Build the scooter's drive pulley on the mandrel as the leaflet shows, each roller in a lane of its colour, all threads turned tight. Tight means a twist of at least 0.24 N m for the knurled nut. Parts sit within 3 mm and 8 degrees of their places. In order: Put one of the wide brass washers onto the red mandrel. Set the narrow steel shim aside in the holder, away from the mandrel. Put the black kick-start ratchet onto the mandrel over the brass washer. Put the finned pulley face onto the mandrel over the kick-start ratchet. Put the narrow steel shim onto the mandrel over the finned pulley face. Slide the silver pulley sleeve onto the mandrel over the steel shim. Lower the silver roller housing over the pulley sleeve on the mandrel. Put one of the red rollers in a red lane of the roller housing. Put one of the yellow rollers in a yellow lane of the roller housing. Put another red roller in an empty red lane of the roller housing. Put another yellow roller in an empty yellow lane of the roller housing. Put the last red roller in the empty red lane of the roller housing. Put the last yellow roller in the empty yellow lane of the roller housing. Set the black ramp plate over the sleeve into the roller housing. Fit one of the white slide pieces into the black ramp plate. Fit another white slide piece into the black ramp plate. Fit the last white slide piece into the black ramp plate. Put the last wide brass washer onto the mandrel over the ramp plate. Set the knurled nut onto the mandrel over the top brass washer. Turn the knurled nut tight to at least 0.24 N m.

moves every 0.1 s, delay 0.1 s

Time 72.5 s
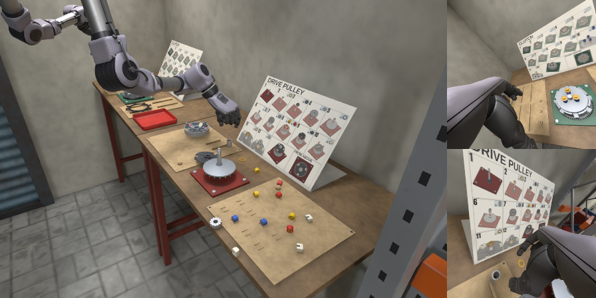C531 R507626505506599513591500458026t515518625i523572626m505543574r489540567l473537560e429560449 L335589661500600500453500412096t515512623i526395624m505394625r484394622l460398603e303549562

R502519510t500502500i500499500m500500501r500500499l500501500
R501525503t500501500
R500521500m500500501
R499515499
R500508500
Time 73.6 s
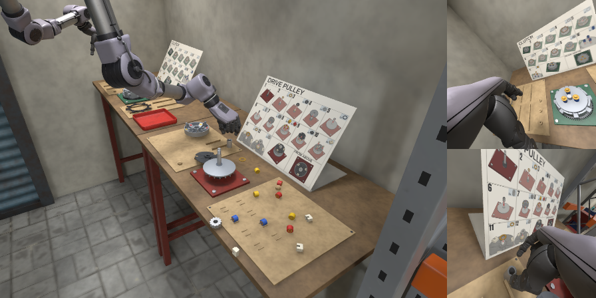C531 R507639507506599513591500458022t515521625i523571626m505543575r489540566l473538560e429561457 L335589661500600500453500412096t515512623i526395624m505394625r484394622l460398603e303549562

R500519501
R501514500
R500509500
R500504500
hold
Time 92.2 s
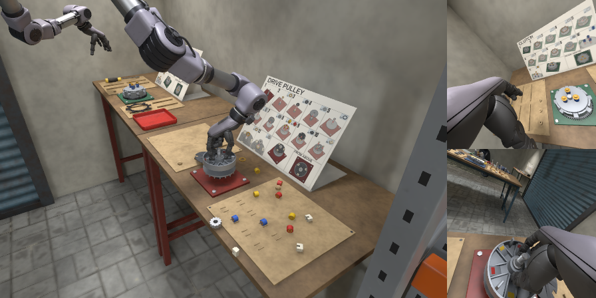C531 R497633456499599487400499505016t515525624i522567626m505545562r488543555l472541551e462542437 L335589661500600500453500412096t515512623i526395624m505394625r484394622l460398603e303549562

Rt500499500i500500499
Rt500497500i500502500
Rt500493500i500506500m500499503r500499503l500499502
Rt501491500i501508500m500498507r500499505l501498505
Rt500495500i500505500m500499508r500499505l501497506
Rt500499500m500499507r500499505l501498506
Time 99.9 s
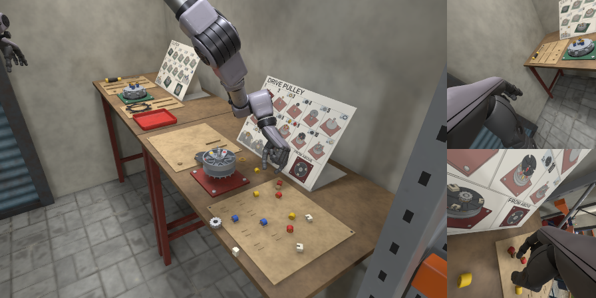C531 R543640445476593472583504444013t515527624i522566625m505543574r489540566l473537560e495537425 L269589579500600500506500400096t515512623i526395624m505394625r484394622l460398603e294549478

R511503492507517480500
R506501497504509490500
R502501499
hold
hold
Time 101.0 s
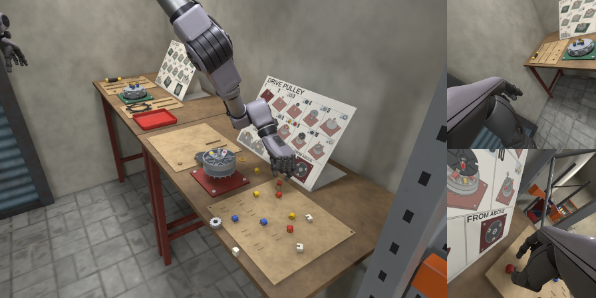C531 R548645443495598483568491427013t515527624i522566625m505543574r489540566l473537560e490542428 L269589579500600500506500400096t515512623i526395624m505394625r484394622l460398603e294549478

R500510499
R499508500
hold
R500502500
hold
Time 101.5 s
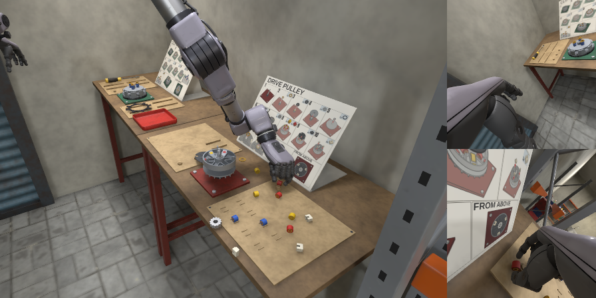C531 R547649442495598483568491427013t515527624i522566625m505543574r489540566l473537560e488545431 L269589579500600500506500400096t515512623i526395624m505394625r484394622l460398603e294549478

Rt500504500i500498500
Rt500505500i500497500
Rt500505500i500497500
Rt500504500i500497500
Rt500504500i500497500
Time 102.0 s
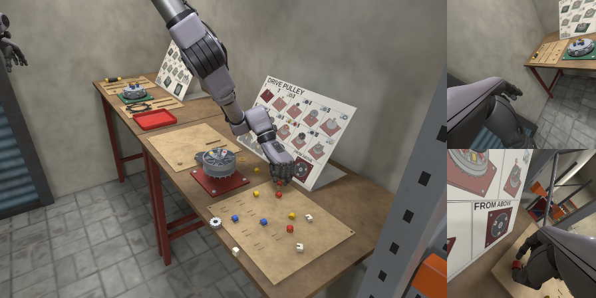C531 R547649442495598483568491427007t515532624i522564625m505543574r489540566l473537560e487545431 L269589579500600500506500400096t515512623i526395624m505394625r484394622l460398603e294549478

Rt500504500i500497500
Rt500504500i500496500
Rt500505500
Rt500503499i500498499
Rt501507497i500494497m500500498r500500498l500501498
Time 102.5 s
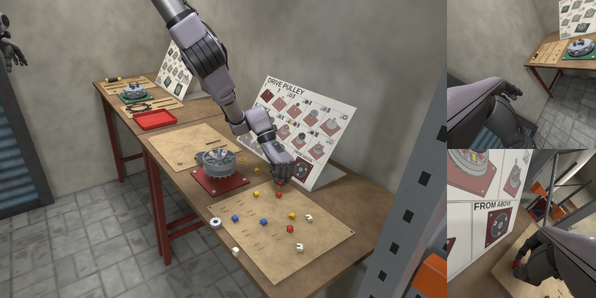C531 R548649442495598483568491427002t515535625i522561626m505543574r489540566l473537560e488545431 L269589579500600500506500400096t515512623i526395624m505394625r484394622l460398603e294549478

Rt501511496i499490496m500500497r500500497l500500497
Rm500500497
R500499500t502509497m500500497r500500497l500500498
R500497500m500500497r500500497l500500498
R500494500m500500497l500500498
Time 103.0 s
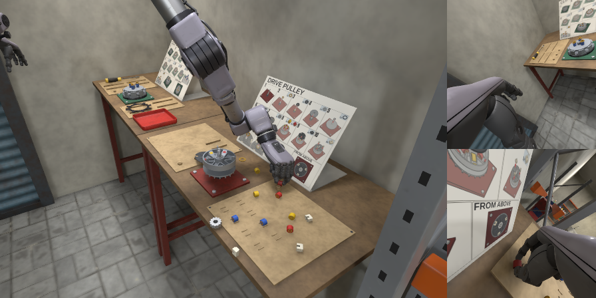C531 R547648442495598483568491427000t514537624i522560625m505543571r489540562l473538556e488545431 L269589579500600500506500400096t515512623i526395624m505394625r484394622l460398603e294549478

R500490500m500500497r500500497l500500498
R500488499
R501488500m500500497r500501497l500501498
R501491500
R500495500m500500497r500501498l500501498
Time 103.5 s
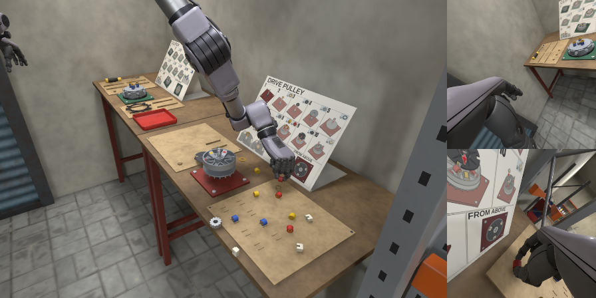C531 R548643442495598483568491427000t514537624i522560625m505543566r488541558l473538553e491540426 L269589579500600500506500400096t515512623i526395624m505394625r484394622l460398603e294549478

hold
hold
Rt503509497m500501498r500501499l500501499
R498498500498498502500
R494493501496494506500
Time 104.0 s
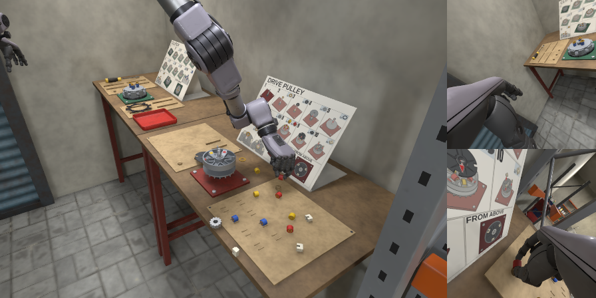C531 R548643442495598483568491427000t514537624i522560625m505544564r488542557l473539552e492540426 L269589579500600500506500400096t515512623i526395624m505394625r484394622l460398603e294549478

R488490502493486513500
R480488502489477522500
R472488502486470529500
R471488501485467531500
R472488500486465532500
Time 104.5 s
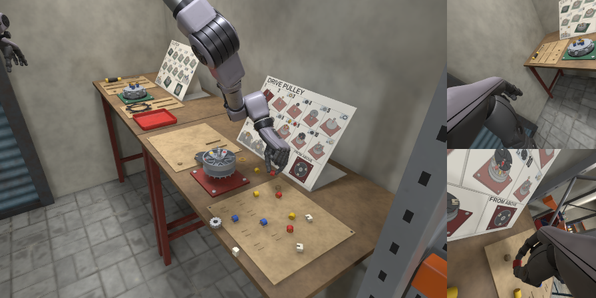C531 R537637443473588461590508457001t515537624i522560625m505544562r488542556l472540551e496534421 L269589579500600500506500400096t515512623i526395624m505394625r484394622l460398603e294549478

R473488499486465532500
R474486499486464533500
R475486498487464533500
R477486497488464533500
R480486497488465532500
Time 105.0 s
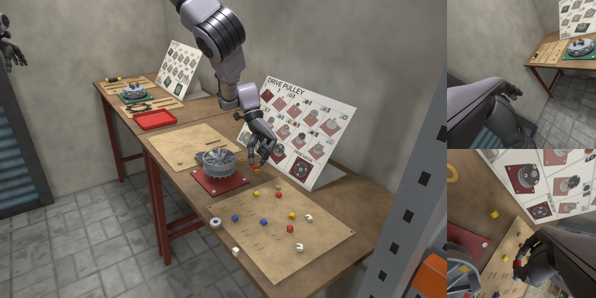C531 R524629440469556423582556508001t515537624i522560625m505544562r488542556l472540551e498530418 L269589579500600500506500400096t515512623i526395624m505394625r484394622l460398603e294549478

R482485499489464532500
R484485499490463532500
R486486498491463532500
R487487499491464532500
R488488500491463532500
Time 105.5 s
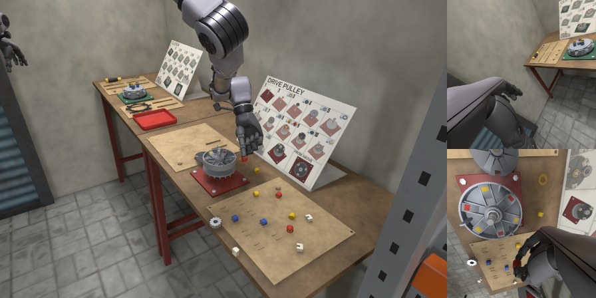C531 R516620439503531405524592531001t515537624i522560625m505544562r488542556l472540551e500528417 L269589579500600500506500400096t515512623i526395624m505394625r484394622l460398603e294549478

R490489501492463532500
R490490502493463533500
R491491504494463532500
R491493505494463532500
R490494506495463532500
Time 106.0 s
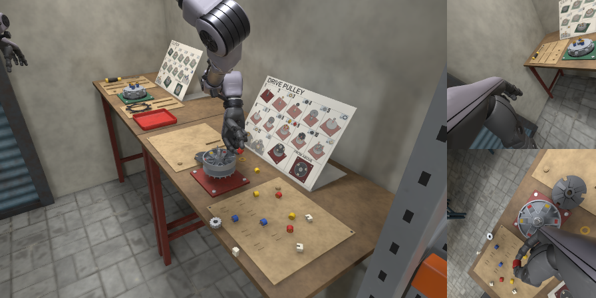C531 R513615441545535418454588513001t515537624i522560625m505544562r488542556l472540551e500527416 L269589579500600500506500400096t515512623i526395624m505394625r484394622l460398603e294549478

R490496508495463532500
R490497508496462532500
R488498508497463533500
R487498509497463533500
R485500510498462533500
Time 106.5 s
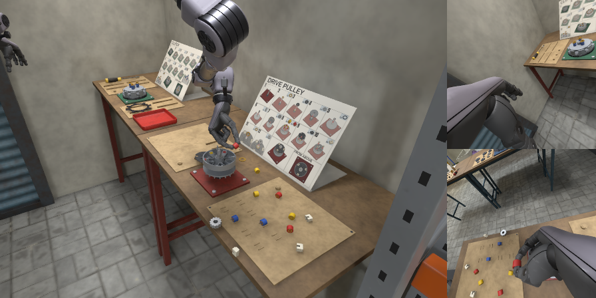C531 R508614446561564453421549464001t515537624i522560625m505544562r488542556l472540551e499527416 L269589579500600500506500400096t515512623i526395624m505394625r484394622l460398603e294549478

R482502510498462533500
R481502509499463532500
R480503509499463532500
R479504508500464532500
R478506507500465531500
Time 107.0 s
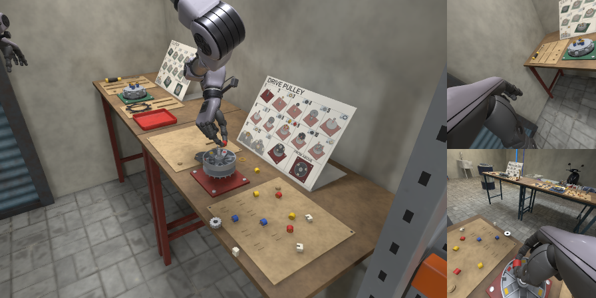C531 R498616452539591484442511420001t515537624i522560625m505544562r488542556l472540551e497529414 L269589579500600500506500400096t515512623i526395624m505394625r484394622l460398603e294549478

R482511505500473524500
R488521502500484514500
R495525501500493506500
R498524500
R500516500
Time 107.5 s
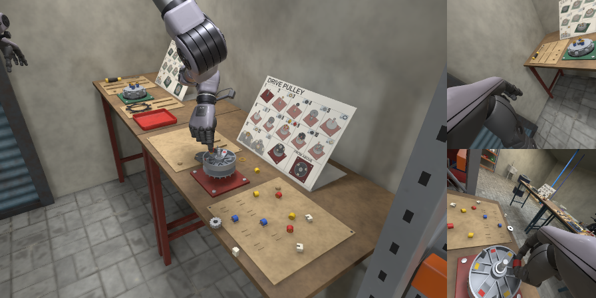C531 R490624455508599494477496403001t515537624i522560625m505544562r488542556l472540551e487538414 L269589579500600500506500400096t515512623i526395624m505394625r484394622l460398603e294549478

R500508500501500500500
hold
hold
R500499500
R500500500500498500500
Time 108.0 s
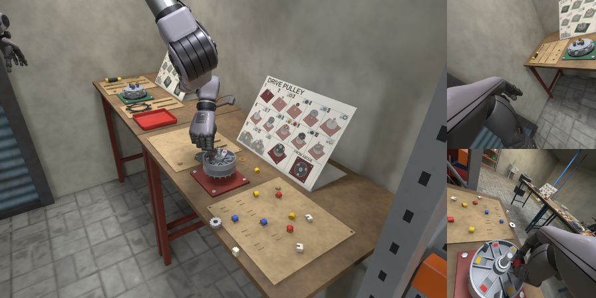C531 R489629455508600495477497403001t515537624i522560625m505544562r488542556l472540551e483541414 L269589579500600500506500400096t515512623i526395624m505394625r484394622l460398603e294549478

R500502499500495500500
R499503499500495499500
R499504499500497499500
R500504500
R500504500
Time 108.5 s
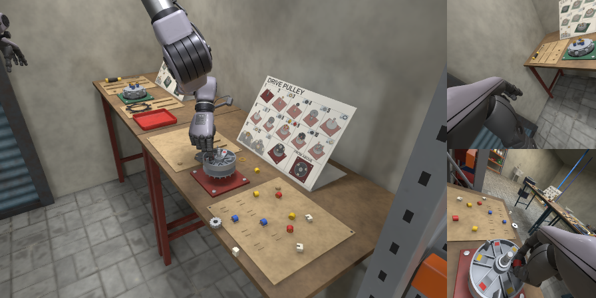C531 R489630454509600496483497402001t515537624i522560625m505544562r488542556l472540551e479543414 L269589579500600500506500400096t515512623i526395624m505394625r484394622l460398603e294549478

R500503500500499500500
R500503499500498500500
R500502499t501504499i499495499
Rt500501500i500500501
Rt500499500i500501500
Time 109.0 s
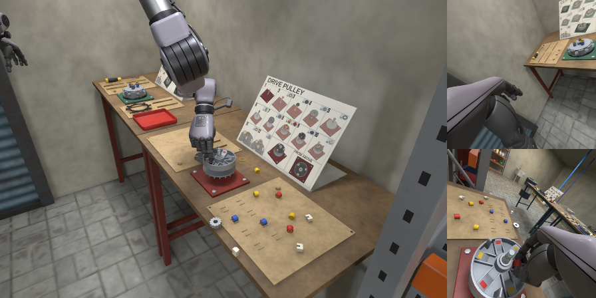C531 R489631454509600496485497401002t515536624i522561625m505544562r488542556l472540551e478544414 L269589579500600500506500400096t515512623i526395624m505394625r484394622l460398603e294549478

hold
Rt500499500i500501499
Rt500499500
Rt500499500i500502500
Ri500502500
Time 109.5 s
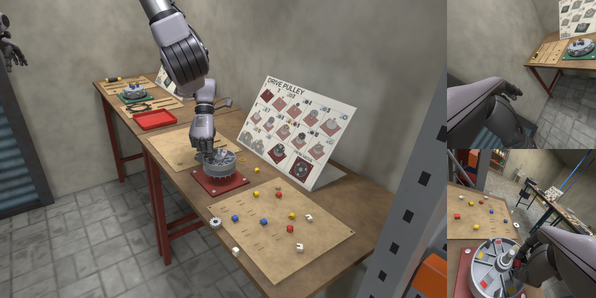C531 R489631454509600496485497401004t515534624i522562625m505544562r488542556l472540551e478544414 L269589579500600500506500400096t515512623i526395624m505394625r484394622l460398603e294549478

Ri500502500
Ri500502500
Ri500502500
hold
hold
R500493500
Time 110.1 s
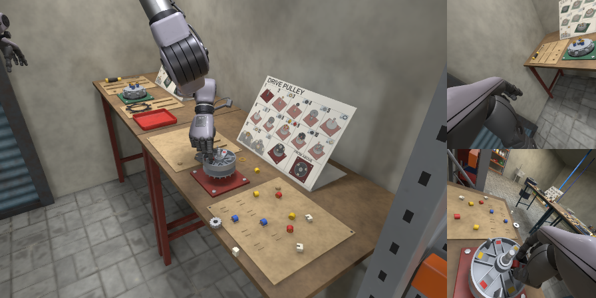C531 R489631454509600496485497401006t515534624i522564625m505544562r488542556l472540551e478544414 L269589579500600500506500400096t515512623i526395624m505394625r484394622l460398603e294549478

R500484500
R500470500
R501461500t500496500i500499501m500499505r500499504l500499504
R501465500m500498507r500498506l501498505
R500475500m500498508r500498507l501498506
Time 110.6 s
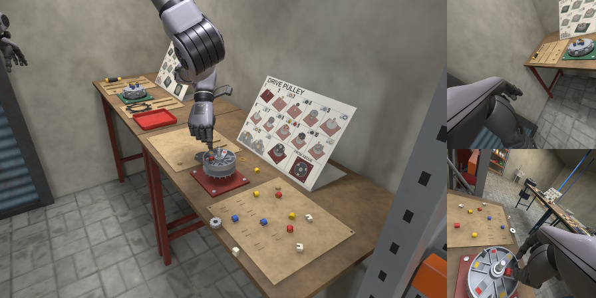C531 R490617454509599496485497401008t515531624i522564625m505543566r488541559l473538554e490533411 L269589579500600500506500400096t515512623i526395624m505394625r484394622l460398603e294548478

R499489500500500501500m500500506r500499506l500499504
Rt501499500m500501505l500500503
R500500500
Rr500500501
Rl500500501
B493497497
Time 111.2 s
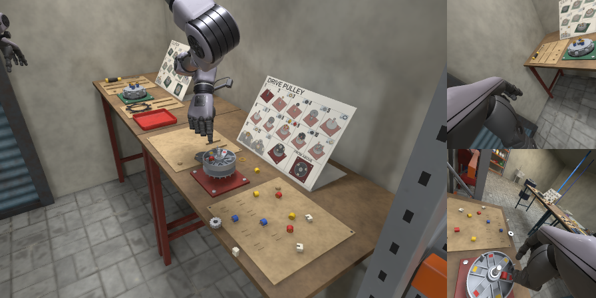C531 R489614454508600496485497401009t515530624i522564626m505543574r489540565l473538559e494530412 L269589579500600500506500400096t515512623i526395624m505394625r484394622l460398603e294549478

B481493492
B466487486
B454483482
B445479478
B441478476
